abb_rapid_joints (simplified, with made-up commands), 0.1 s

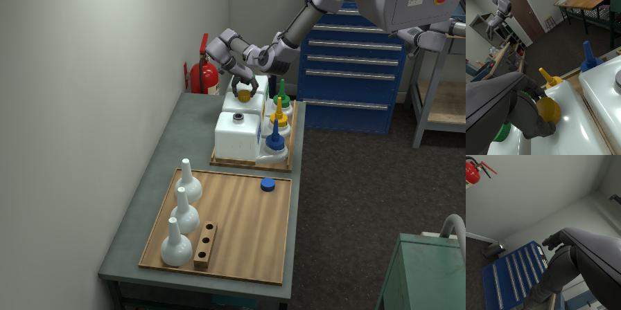R joints -47 32 135 137 30 -135, 309 -300 329, 56 -32 -77, 83 26 49, 96, tips 15 -12 123, 26 105 124, 5 106 125, -16 106 122, -40 102 103. L joints 13 25 72 59 -102 -112, 390 379 201, 0 0 -100, 29 96 0, 46, tips 15 -16 124, 23 -77 125, 5 -77 125, -12 -43 55, -28 -40 51. Torso joints 790. Base. Camera -1146 997 1234, 73 -27 -63, -36 -93 -1
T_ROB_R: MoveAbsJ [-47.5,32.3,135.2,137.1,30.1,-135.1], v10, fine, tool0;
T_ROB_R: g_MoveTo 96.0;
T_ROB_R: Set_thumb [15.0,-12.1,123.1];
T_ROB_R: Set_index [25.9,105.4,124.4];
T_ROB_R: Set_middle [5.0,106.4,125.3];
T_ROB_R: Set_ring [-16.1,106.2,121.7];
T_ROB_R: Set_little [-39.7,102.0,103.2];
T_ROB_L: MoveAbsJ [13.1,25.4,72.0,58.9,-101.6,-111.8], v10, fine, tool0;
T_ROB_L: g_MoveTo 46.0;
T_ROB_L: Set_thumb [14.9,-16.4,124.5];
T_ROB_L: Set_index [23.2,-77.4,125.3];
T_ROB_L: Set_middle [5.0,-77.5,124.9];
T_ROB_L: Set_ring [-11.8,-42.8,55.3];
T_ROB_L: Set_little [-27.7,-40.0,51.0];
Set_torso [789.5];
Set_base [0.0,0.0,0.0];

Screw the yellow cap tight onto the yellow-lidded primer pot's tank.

T_ROB_R: Set_thumb [15.0,-12.0,123.1];
T_ROB_R: Set_ring [-16.1,106.2,121.8];
T_ROB_L: MoveAbsJ [13.2,25.4,72.1,58.9,-101.8,-111.5], v10, fine, tool0;
T_ROB_L: g_MoveTo 31.5;
T_ROB_L: Set_thumb [14.9,-20.4,124.5];
T_ROB_L: Set_index [23.2,-75.4,125.3];
T_ROB_L: Set_middle [5.0,-75.5,124.9];
T_ROB_L: Set_ring [-11.6,-42.5,55.7];
T_ROB_L: Set_little [-27.5,-40.1,51.0];
Set_base [-0.1,-0.2,0.0];
